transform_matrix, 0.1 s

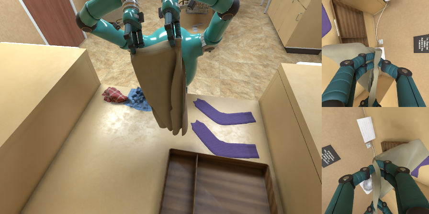R 484 -135 545, 79 9 -61, -61 30 -74, 0, tips 0 -8 143, 12 7 145, -12 8 145. L 510 5 585, 79 6 -60, 59 -30 75, 1, tips 0 10 144, 12 -9 146, -12 -8 145. Base. Camera 1028 -6 878, -64 -6 -77, -3 100 -5
right matrix: -0.116 -0.606 0.787 0.484 -0.951 0.295 0.087 -0.135 -0.285 -0.739 -0.610 0.545; gripper: 0.000; thumb: 0.000 -0.008 0.143; index: 0.012 0.007 0.145; middle: -0.012 0.008 0.145
left matrix: 0.133 0.593 0.794 0.510 0.952 -0.300 0.064 0.005 0.277 0.747 -0.604 0.585; gripper: 0.001; thumb: 0.000 0.010 0.144; index: 0.012 -0.009 0.146; middle: -0.012 -0.008 0.145
base: 0.000 0.000 0.000

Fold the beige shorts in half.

right matrix: -0.116 -0.605 0.788 0.484 -0.951 0.295 0.087 -0.135 -0.285 -0.740 -0.610 0.545; thumb: 0.000 0.008 0.134; index: 0.012 -0.006 0.139; middle: -0.012 -0.006 0.138
left matrix: 0.135 0.591 0.795 0.509 0.951 -0.302 0.063 0.005 0.277 0.748 -0.603 0.585; gripper: 0.000; thumb: 0.000 -0.009 0.134; index: 0.012 0.006 0.138; middle: -0.012 0.006 0.139
base: 0.000 0.000 -0.039
